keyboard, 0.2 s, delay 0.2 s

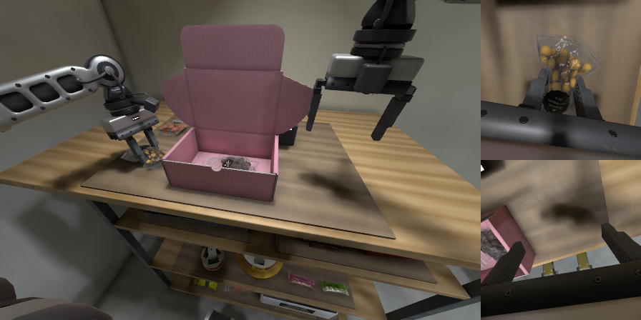R 201 143 289, 0 100 0, 95 0 -32, 110. L -257 266 371, 16 98 -8, -46 0 -89, 36. Base. Camera 295, 0 61 79, 100 0 0

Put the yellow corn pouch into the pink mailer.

L> d28 r34 s8 i2 q4 l4 x1
